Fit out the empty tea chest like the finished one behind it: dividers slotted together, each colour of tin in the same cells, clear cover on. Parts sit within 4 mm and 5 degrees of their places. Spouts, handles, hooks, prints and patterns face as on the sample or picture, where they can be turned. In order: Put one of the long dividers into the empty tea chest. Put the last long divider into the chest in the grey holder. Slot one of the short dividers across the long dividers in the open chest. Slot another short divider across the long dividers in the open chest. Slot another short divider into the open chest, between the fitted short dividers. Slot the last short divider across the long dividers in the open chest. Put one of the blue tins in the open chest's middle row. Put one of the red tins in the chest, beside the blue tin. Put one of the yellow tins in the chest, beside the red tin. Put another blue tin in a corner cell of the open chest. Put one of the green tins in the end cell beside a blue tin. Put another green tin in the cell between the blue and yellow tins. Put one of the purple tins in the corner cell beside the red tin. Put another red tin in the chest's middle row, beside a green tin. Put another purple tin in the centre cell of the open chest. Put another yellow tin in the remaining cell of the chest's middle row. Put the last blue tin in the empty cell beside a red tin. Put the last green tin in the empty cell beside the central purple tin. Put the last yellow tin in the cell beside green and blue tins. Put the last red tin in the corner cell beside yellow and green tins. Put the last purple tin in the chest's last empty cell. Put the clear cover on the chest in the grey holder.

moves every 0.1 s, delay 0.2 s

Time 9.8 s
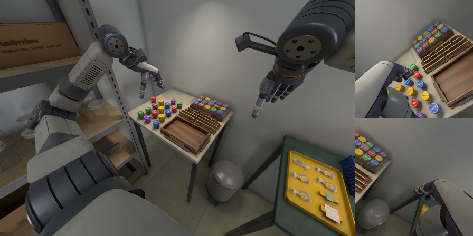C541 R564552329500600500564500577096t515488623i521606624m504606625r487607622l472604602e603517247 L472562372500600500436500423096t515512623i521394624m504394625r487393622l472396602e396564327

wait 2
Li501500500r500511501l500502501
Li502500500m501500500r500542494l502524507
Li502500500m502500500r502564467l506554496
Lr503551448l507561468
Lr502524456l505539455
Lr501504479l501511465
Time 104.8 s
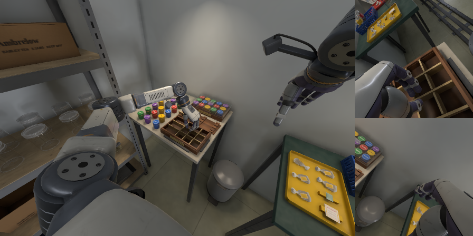C541 R575552320500600500564500577096t515488623i521606624m504606625r487607622l472604602e611518238 L516618372494600503414494551010t515466625i524441625m507441625r490459565l479462560e429572348

L500501520501478498500r500501501
L500500519501479498500
L499500519501479498500
L499500519501479498500
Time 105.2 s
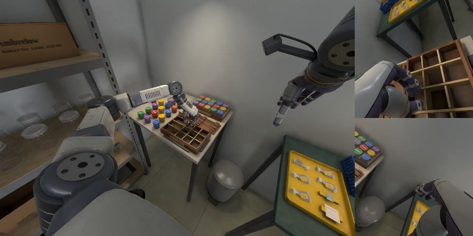C541 R575552320500600500564500577096t515488623i521606624m504606625r487607622l472604602e611518237 L516618380496600502403496524010t515466625i524441625m507441625r490460566l479461560e426571347

L500500519501479498500
L500500520501479498500
L499500520500478498500
L499500520500478498500
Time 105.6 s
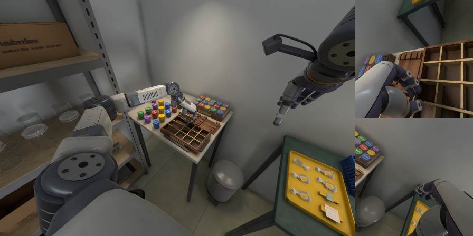C541 R575552320500600500564500577096t515488623i521606624m504606625r487607622l472604602e612518237 L516618388498600502400498496010t515466625i524441625m507441625r490460566l479461560e424570346

L499500519501479498500
L500500519501479499500
L500500519501479499500
L500500519501479498500
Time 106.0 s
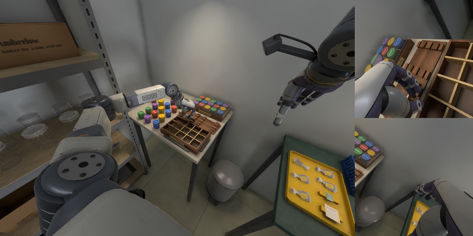C541 R575552320500600500564500577096t515488623i521606624m504606625r487607622l472604602e612518237 L516618396500600502406501467010t515466625i524441625m507441625r490460566l479461560e423570346

L500500519501479498500e503497502
L500500519501479498500
L500499519501479498500
L499503517500481498500
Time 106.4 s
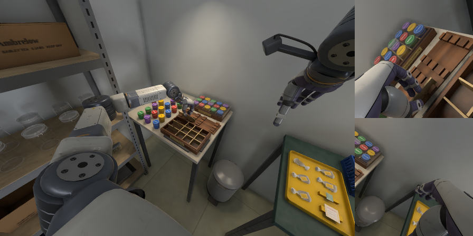C541 R575552320500600500564500577096t515488623i521606624m504606625r487607622l472604602e612518237 L516618403502600503419503441010t515466625i524441625m507441625r490460566l479461560e424569347

L499508513500485499500
L500510509500490499500
L500507504501495500500
hold
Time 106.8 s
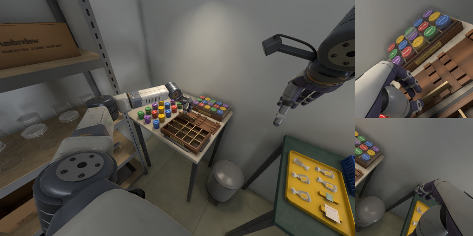C541 R575552320500600500564500577096t515488623i521606624m504606625r487607622l472604602e611518237 L516620409503600503433505426010t515466625i524441625m507441625r490460566l479461560e426571347

hold
hold
L500507500
L499513500
L499516500
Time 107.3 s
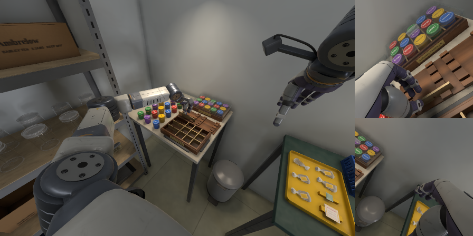C541 R575552320500600500564500577096t515488623i521606624m504606625r487607622l472604602e611518237 L516621409503600504434505425010t515466625i524441625m507441625r490460566l479461560e426571347

L499513500
L500509500
hold
hold
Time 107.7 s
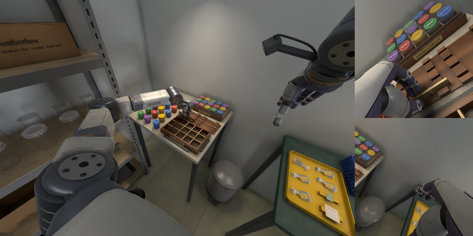C541 R575552320500600500564500577096t515488623i521606624m504606625r487607622l472604602e611518237 L516626409503600504434505425010t515466625i524441625m507441625r490460566l479461560e427573347

hold
Lt500494500i500504501m500504501
hold
Lt500494499i500505500m500505500
Lt500495499i500506499m500506499
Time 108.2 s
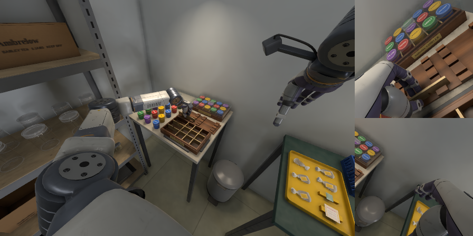C541 R575552320500600500564500577096t515488623i521606624m504606625r487607622l472604602e612518237 L516627409503600504434505425006t515463625i524442626m507443626r490460566l479461560e427573347

Lt501483494i498508497m499508496r500500499l500500499
Lt504468485i496515493m498514492r500500497l500500497
Lt506458474i495520489m498518487l501500497
Lm499518488r500500497
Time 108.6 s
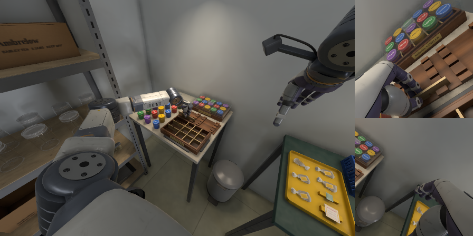C541 R575552320500600500564500577096t515488623i521606624m504606625r487607622l472604602e611518237 L516627409503600504434505425000t515460625i523446626m507446625r490460565l479461559e427573347

Lt507460475i496521489m500519488r500500497l501499497
Lt507461476l502503502
Ll502503503
hold
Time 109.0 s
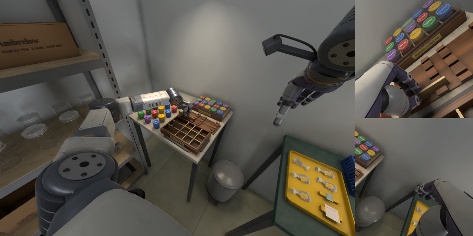C541 R575552320500600500564500577096t515488623i521606624m504606625r487607622l472604602e611518237 L516627409503600504434505425000t515458624i524446625m505446625r490460561l479461556e427573347

Ll502502504
hold
hold
hold
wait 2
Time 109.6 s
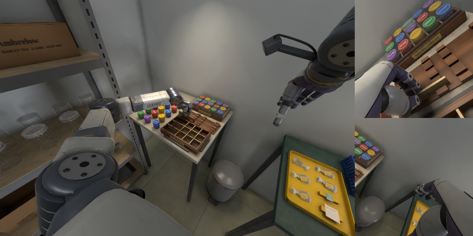C541 R575552320500600500564500577096t515488623i521606624m504606625r487607622l472604602e611518237 L516627409503600504434505425000t515458624i525446625m506446625r490460561l481466561e427573347

hold
L500488500
L500477499
L498468498500504500500
L496470495500508500500
L494479493500514500500
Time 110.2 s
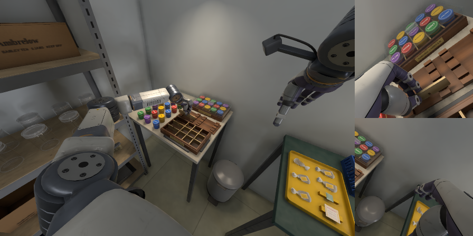C541 R575552320500600500564500577096t515488623i521606624m504606625r487607622l472604602e611518237 L515620409503600504433505426000t515458624i525446625m506446625r490460561l481466561e426571347

L493492490499518500500
L492498489499520500500
L492500489500520500500
L491500489500520500500
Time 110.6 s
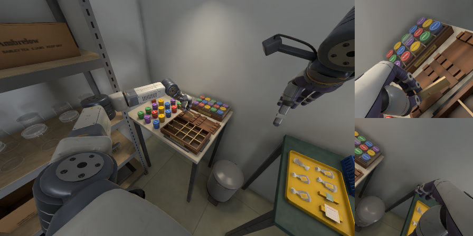C541 R575552320500600500564500577096t515488623i521606624m504606625r487607622l472604602e612518237 L513614405504600503419505442000t515458624i525446625m506446625r490460561l481466561e422569346

L491501488500521501500
L491500488500521501500
L492501489500521500500
L492501489499521500500e498498499
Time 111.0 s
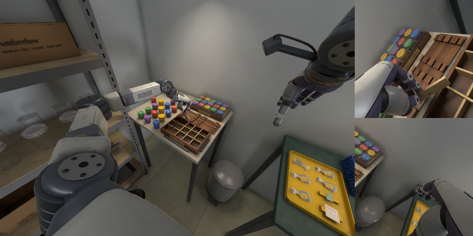C541 R575552320500600500564500577096t515488623i521606624m504606625r487607622l472604602e612518237 L509614401504600502406504467000t515458624i525446625m506446625r490460561l481466561e419568344

L492500489499521500500
L491499489500520500500
L491500488500521500500
L491501488500521501500
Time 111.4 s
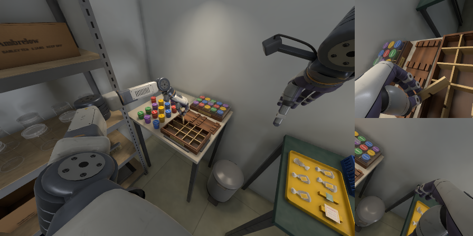C541 R575552320500600500564500577096t515488623i521606624m504606625r487607622l472604602e611518237 L506615396504600501400504494000t515458624i525446625m506446625r490460561l481466561e419568344

L492500488500521501500
L492501489500521501500
L492500489500520500500
L492500489500520500500
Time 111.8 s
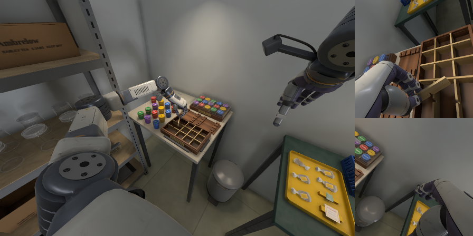C541 R575552320500600500564500577096t515488623i521606624m504606625r487607622l472604602e612518237 L503615391503600500403503523000t515458624i525446625m506446625r490460561l481466561e420569344

L492500488500520500500
L492501488499521501500
L492501489499519501500
L494503492500516501500
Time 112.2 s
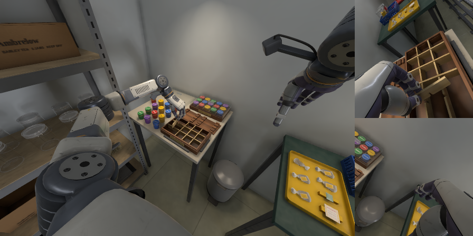C541 R575552320500600500564500577096t515488623i521606624m504606625r487607622l472604602e612518237 L499615387503600499413503549000t515458624i525446625m506446625r490460561l481466561e422570345

L495505494500511500500
L498504497500506500500
L499502499
hold
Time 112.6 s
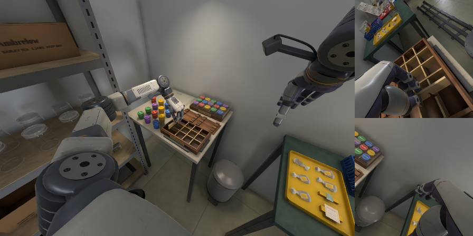C541 R575552320500600500564500577096t515488623i521606624m504606625r487607622l472604602e612518237 L497616384503600499422503563000t515458624i525446625m506446625r490460561l481466561e423571346

hold
L500502500498500499500
L499505501497499498500
L499506501496499497500
L499505501497499497500
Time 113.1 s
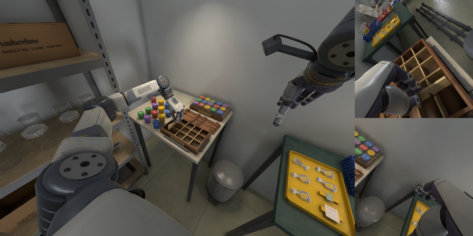C541 R575552320500600500564500577096t515488623i521606624m504606625r487607622l472604602e611518237 L497617384504600497422505563000t515458624i525446625m506446625r490460561l481466561e423571346

L500502501498499498500e499497500
Le500497501
hold
hold
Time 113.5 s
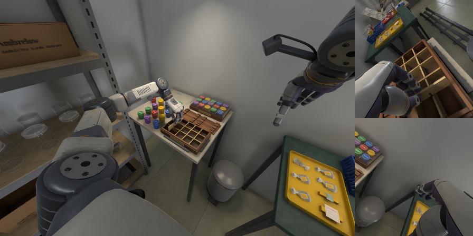C541 R575552320500600500564500577096t515488623i521606624m504606625r487607622l472604602e612518237 L497618384507600494422509561000t515458624i525446625m506446625r490460561l481466561e423571346

hold
L500503499
L500505499
L499506499
L499506500
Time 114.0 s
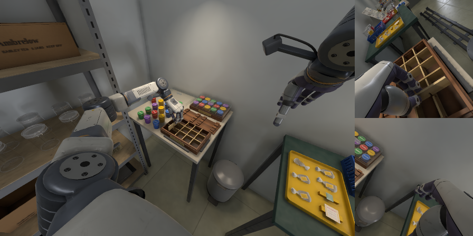C541 R575552320500600500564500577096t515488623i521606624m504606625r487607622l472604602e611518237 L497619384507600494422509561000t515458624i525446625m506446625r490460561l481466561e423572346

hold
hold
hold
L500505500
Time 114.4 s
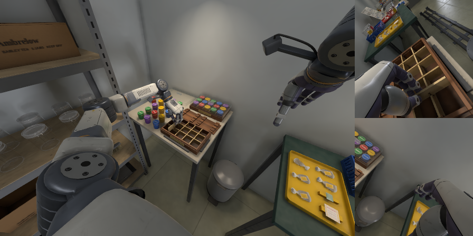C541 R575552320500600500564500577096t515488623i521606624m504606625r487607622l472604602e611518238 L497621384507600494422509561000t515458624i525446625m506446625r490460561l481466561e423572346

L500510500
L500512501
L500512501
L500509500
L500506500
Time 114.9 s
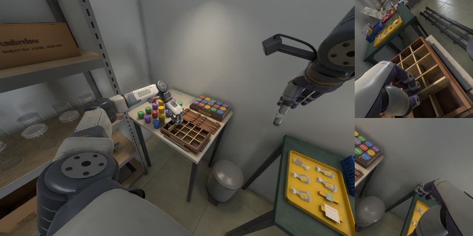C541 R575552320500600500564500577096t515488623i521606624m504606625r487607622l472604602e612518238 L497623384507600494422509561000t515458624i525446625m506446625r490460561l481466561e424573346

hold
hold
L500504500
L500507500
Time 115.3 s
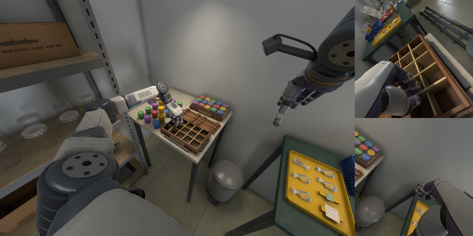C541 R575552320500600500564500577096t515488623i521606624m504606625r487607622l472604602e612518238 L497625384507600494422509561000t515458624i525446625m506446625r490460561l481466561e424573346

L500509500
L500508500
L500505500
hold
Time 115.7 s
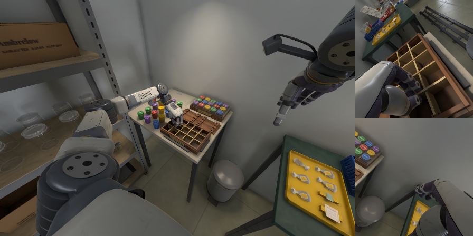C541 R575552320500600500564500577096t515488623i521606624m504606625r487607622l472604602e611518237 L497627384507600494422509561000t515458624i525446625m506446625r490460561l481466561e424574345

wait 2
Lt503479491i497511496m500510495l500500501
Lt499500500i500501500m500501500l500499500
Lt500502500i500498500m500498500l501500500
Lt500504500i500496500m499496500l501500500
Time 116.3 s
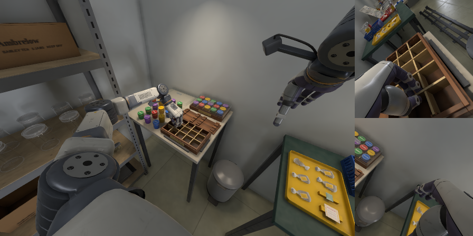C541 R575552320500600500564500577096t515488623i521606624m504606625r487607622l472604602e612518238 L497627384507600494422509561000t515459624i525446626m506445625r490460561l481466562e424574346

Lt500506499i500494499m500494499r500500501l500499500
Lt500506500i499495500m500494500r500500502l499498499
L500500500t500504500i499498500m501499500
Lt500501500r500500502l500499500
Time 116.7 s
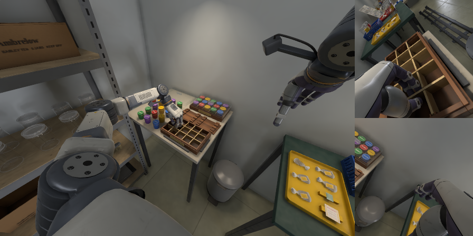C541 R575552320500600500564500577096t515488623i521606624m504606625r487607622l472604602e611518237 L497628384507600494422509561009t515464624i525441625m506440625r490460561l480465561e424574345

L500494500r500500502l500499500
L500484500r500500502l500499500
L500472500r500500502l500499500
L500465500r500500502l500499500
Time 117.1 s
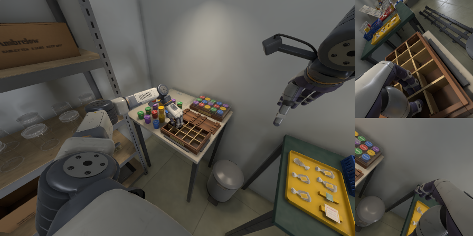C541 R575552320500600500564500577096t515488623i521606624m504606625r487607622l472604602e611518237 L497627384507600494422509561011t515466624i524440625m507440625r490460564l479463561e424574345

L500464500l500499500
L500470500
L500480500l500499499
hold
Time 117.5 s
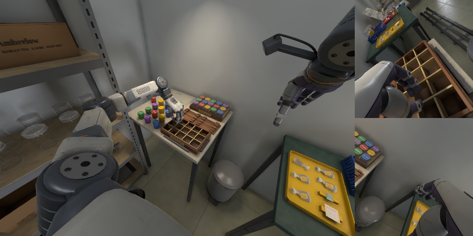C541 R575552320500600500564500577096t515488623i521606624m504606625r487607622l472604602e611518238 L497614384507600494422509561011t515466624i524440625m507440625r490460566l479462561e423570346

L500498500
hold
hold
Lt500501501i500498501
Lt500511503i499487503m499506496
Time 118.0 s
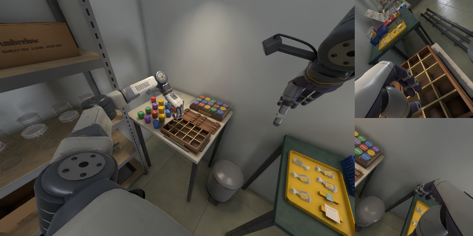C541 R575552320500600500564500577096t515488623i521606624m504606625r487607622l472604602e611518237 L497610384507600494422509561011t515466624i524440625m507440625r490460566l479461560e423570346

Lt499527503i497471503m498517476
Lt500538500i494462499m499517459
Lt500535496i495468495m500507460
Lt501522496i494483495m501500476
Li496492497m501500491
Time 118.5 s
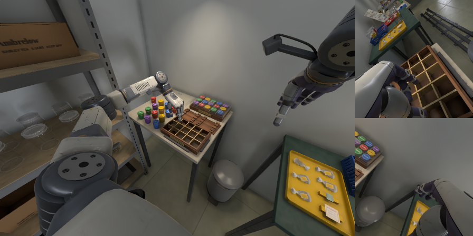C541 R575552320500600500564500577096t515488623i521606624m504606625r487607622l472604602e611518237 L497610384507600494422509561050t514497627i520406628m505459592r490460566l479461560e423570346

Lm501500495
hold
L498501504500498500500t500489501i500512500m500499498
L495501512501494501500i500512501e498494500
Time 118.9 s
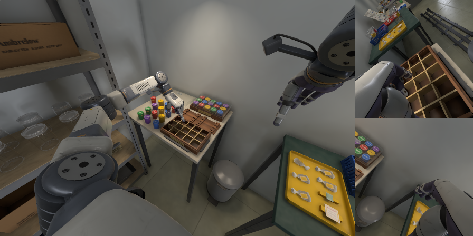C541 R575552320500600500564500577096t515488623i521606624m504606625r487607622l472604602e611518237 L497610384507600494422509561070t515512623i515397625m506457575r490460566l479461560e423570346

L491502521501489502500t500485501i500512500e499494501
L488502528501486502500t500488500i500511500
L486503531501484502500t500487500i500511500
L486503533502483503500t500495500i500504500
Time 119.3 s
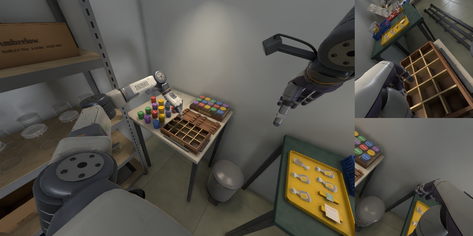C541 R575552320500600500564500577096t515488623i521606624m504606625r487607622l472604602e611518237 L495610390506600495416507553050t515498624i515410625m506457574r490460566l479461560e423568346

L486503534502482503500t501481498i501517498m500500498r500500498l500499498
L486503534502482503500t500498500i500503500m500499500r499500500l500499500
L486504533502483502500t500483498i501517497m500500498r500500499l500499498
L486504532502483503500t499505501i499493501m500500501r500500501l500500501
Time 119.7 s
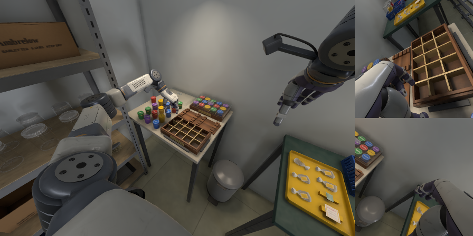C541 R575552320500600500564500577096t515488623i521606624m504606625r487607622l472604602e611518237 L489612403503600498405504532027t516483624i516425625m506457573r490460565l479461559e424568347

L489508527501486502500
L493514517501491501500i499490501
L497516509501496501500
hold
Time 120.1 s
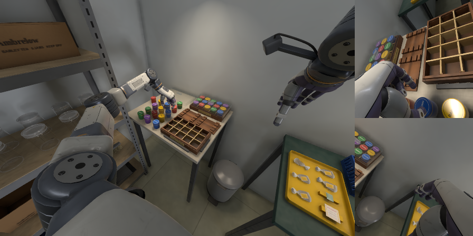C541 R575552320500600500564500577096t515488623i521606624m504606625r487607622l472604602e611518237 L484614414501600499401501512030t515484625i515422626m506457574r490460566l478461560e427569348

hold
hold
L499507500
L499514500
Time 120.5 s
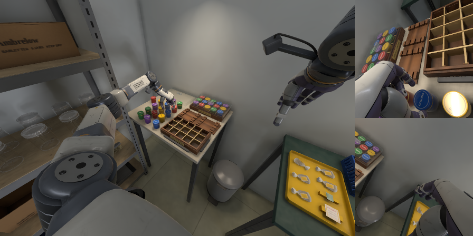C541 R575552320500600500564500577096t515488623i521606624m504606625r487607622l472604602e611518237 L484617416500600500400500510033t515486625i515420625m506456574r490460566l478461560e428569348

L499517500
L500514500
L500509500
hold
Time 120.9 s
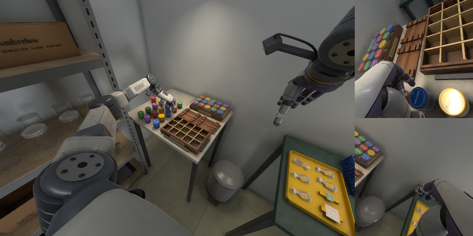C541 R575552320500600500564500577096t515488623i521606624m504606625r487607622l472604602e611518237 L483623416500600500401500510033t515486625i515420625m506456574r490460566l478461560e428571348

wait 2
Lt500493500i500505500
hold
Li500505500
Lt500495499i500505500
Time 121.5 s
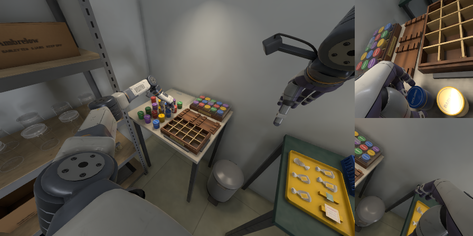C541 R575552320500600500564500577096t515488623i521606624m504606625r487607622l472604602e611518237 L483624416500600500401500510029t515483625i515423625m506456574r490460566l478461560e428572348

Lt500495500i500505500
Lt500499500i500501500
Lt501495499i501505499m500500499r500500499l501500499
Lt501490498i501510498m500500497r500500497l501500497
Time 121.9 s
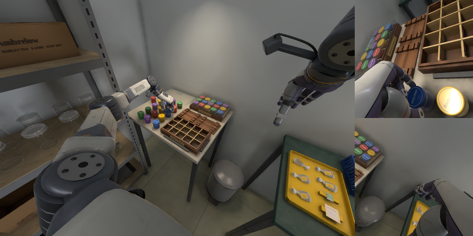C541 R575552320500600500564500577096t515488623i521606624m504606625r487607622l472604602e611518237 L483624416500600500401500510023t515479625i515426626m506457574r490460566l478461560e428572348

Lt501488498i501512498
Lt501489498m500500497r500500497l501500497
L500492500t501488498i502512498m500500497r500500497l501500498
L500479500m500500497l500500498
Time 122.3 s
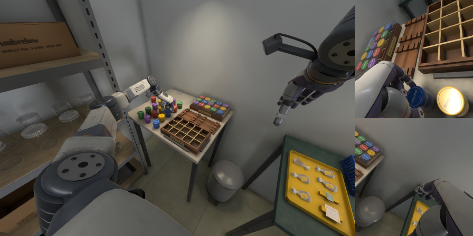C541 R575552320500600500564500577096t515488623i521606624m504606625r487607622l472604602e611518237 L483624416500600500401500510022t515478625i515427625m506456571r490460563l479461557e428572348

L501463498500499500500i501512498m500500497r500500497l500500498e494483501
L503453494
L509458483500497500500m500500497r500499497l500499498
L518475467500494500500
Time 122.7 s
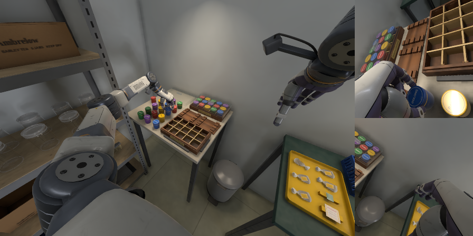C541 R575552320500600500564500577096t515488623i521606624m504606625r487607622l472604602e611518237 L484615415500600500400500509021t515478625i515427625m506456567r490460560l479461554e426567348

L523492453500492500500m500500497l500499498
L526500448499492500500m500499498r500499498
L527502447499492499500
L527502449499492499500
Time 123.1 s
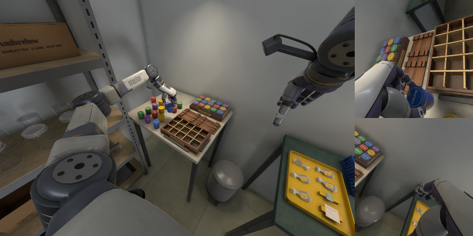C541 R575552320500600500564500577096t515488623i521606624m504606625r487607622l472604602e612519237 L490606402499600501400499501022t515478625i515427625m506456564r490459558l479459552e415564342

L523504456500493499500m500499499r499498499l500499499
L516509468500495500500
L509510481500497500500
L504506492
